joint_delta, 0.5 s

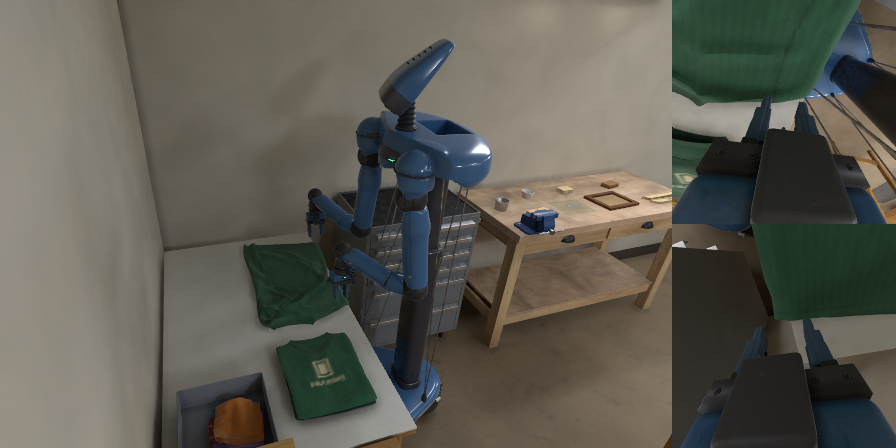R joints 58 -2 109 -1 -108 -149, 254 -506 64, -2 0 -100, 100 0 -2, 52. L joints -45 -15 122 0 -106 -33, 261 32 64, 0 0 -100, -98 -19 0, 36. Torso joints 748. Base. Camera 685 1443 1206, -24 -85 -48, -97 25 3

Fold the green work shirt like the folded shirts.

R504483457499560497500 L500499441504557510500 B500500500
